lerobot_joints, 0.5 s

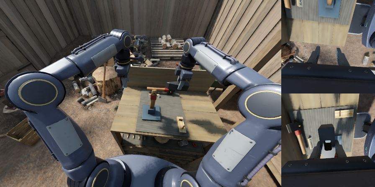R joints -11 28 9 64 -23 95 -72, 513 -176 292, 0 0 -100, -100 -1 0, 36. L joints -12 24 19 68 -25 99 -61, 470 140 320, 0 1 -100, -100 -3 0, 45. Torso joints 508. Base. Camera 54 8 664, 70 8 -71, 11 -99 0
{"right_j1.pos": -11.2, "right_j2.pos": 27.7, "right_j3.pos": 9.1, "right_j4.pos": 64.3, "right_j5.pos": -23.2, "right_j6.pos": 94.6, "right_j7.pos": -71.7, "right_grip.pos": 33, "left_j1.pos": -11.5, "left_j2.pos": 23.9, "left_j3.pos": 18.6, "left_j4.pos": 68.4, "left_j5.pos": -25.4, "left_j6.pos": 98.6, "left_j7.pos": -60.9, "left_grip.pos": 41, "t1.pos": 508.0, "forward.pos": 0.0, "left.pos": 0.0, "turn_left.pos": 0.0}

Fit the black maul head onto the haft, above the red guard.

{"right_j1.pos": -22.8, "right_j2.pos": 32.2, "right_j3.pos": 11.4, "right_j4.pos": 59.9, "right_j5.pos": -23.1, "right_j6.pos": 99.2, "right_j7.pos": -60.0, "right_grip.pos": 0, "left_j1.pos": -11.5, "left_j2.pos": 23.8, "left_j3.pos": 18.6, "left_j4.pos": 68.3, "left_j5.pos": -25.4, "left_j6.pos": 98.6, "left_j7.pos": -60.9, "left_grip.pos": 41, "t1.pos": 508.3, "forward.pos": -0.1, "left.pos": -0.1, "turn_left.pos": 0.0}
